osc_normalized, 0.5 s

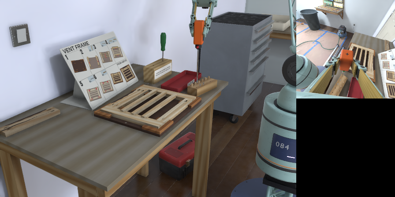R 113 -460 327, 67 19 -72, 26 -97 -1, 41. Camera 1458 133 627, -77 -50 -40, -54 84 -1

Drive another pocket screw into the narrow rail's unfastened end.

[0.482, 0.038, -0.026, 0.013, 0.344, 0.014, 0.64]
